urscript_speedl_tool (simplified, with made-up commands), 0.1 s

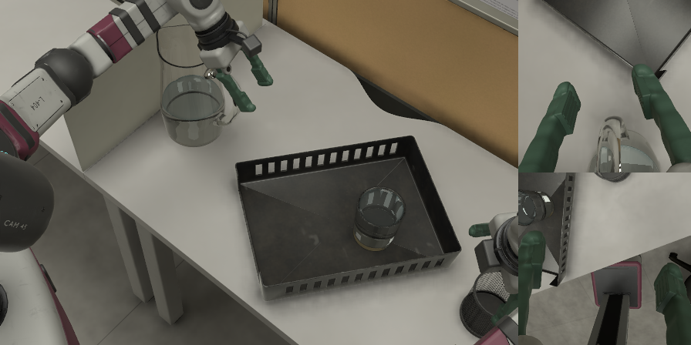R 311 776 388, 5 97 23, 13 22 -97, 100. L 8 895 794, 48 86 -20, -46 5 -88, 50. Camera 1106, 2 82 57, 100 -2 0

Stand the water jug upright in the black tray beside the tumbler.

right: speedl(in_tool([0.000, 0.000, 0.000, 0.00, 0.00, 0.00]), a=5)
right: rq_move(0)
left: speedl(in_tool([-0.126, -0.015, -0.172, -0.23, -0.38, 0.23]), a=5)
left: rq_move(127)
